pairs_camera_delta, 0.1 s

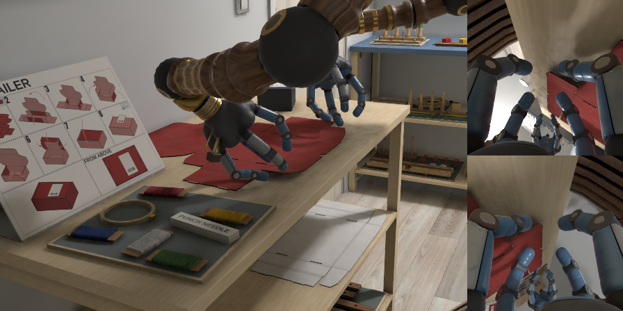R 293 -115 1567, 20 89 -41, 0 -42 -91, 60, tips 0 -40 179, 39 0 179, 0 39 179, -39 0 179. L 86 9 1254, 72 58 39, -61 79 -4, 59, tips 0 40 179, 39 0 179, 0 -39 179, -39 0 179. Base. Camera 485, -5 -94 -33

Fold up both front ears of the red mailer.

R: position x=-2 y=+2 z=-3 grip=+1 index index_x=+0 index_y=+0 index_z=+0 middle middle_x=+0 middle_y=+0 middle_z=+0 ring ring_x=+0 ring_y=+0 ring_z=+0 | L: position x=+4 y=-2 z=+5 grip=+1 thumb thumb_x=+0 thumb_y=+0 thumb_z=+0 index index_x=+0 index_y=+0 index_z=+0 middle middle_x=+0 middle_y=+0 middle_z=+0 ring ring_x=+0 ring_y=+0 ring_z=+0 | base forward=+0 left=+0 turn_left=+0.0
